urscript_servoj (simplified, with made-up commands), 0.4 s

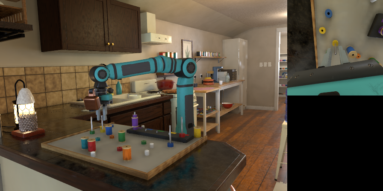R joints 0 -5 102 1 84 -43, 591 20 87, 0 0 -100, -68 74 0, 24. Camera 1010 1173 337, -50 -86 -12, -86 51 -4
servoj([0.0011, -0.0837, 1.7751, 0.0177, 1.4611, -0.7475])
rq_move(200)

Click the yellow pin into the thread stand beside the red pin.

servoj([-0.0006, -0.0810, 1.8555, 0.0181, 1.3774, -0.7476])
